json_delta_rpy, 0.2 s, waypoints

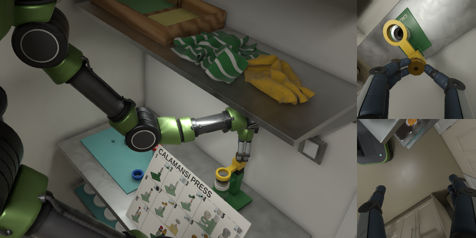R 601 -220 113, 0 0 -100, 100 0 0, 126, tips 0 -75 146, 12 74 147, -12 74 147. L 655 366 216, -1 -1 -100, 12 99 -1, 26, tips 0 23 145, 12 -20 146, -12 -20 146. Base. Camera 330 -596 1088, 8 80 -59, 100 -7 4

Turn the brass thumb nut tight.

{"right": {"position": {"x": 0.3, "y": 0.1, "z": 0.0}, "rotation": {"roll": -0.1, "pitch": 0.0, "yaw": 0.0}}, "left": {"position": {"x": -0.8, "y": -0.1, "z": 1.0}, "rotation": {"roll": 0.8, "pitch": -0.4, "yaw": -37.5}, "grip": 0.08, "thumb": {"thumb_x": 0.0, "thumb_y": -12.4, "thumb_z": -3.8}, "index": {"index_x": 0.0, "index_y": 8.2, "index_z": -2.4}, "middle": {"middle_x": 0.0, "middle_y": 7.6, "middle_z": -2.4}}, "base": {"forward": -0.1, "left": 0.0, "turn_left": 0.0}}
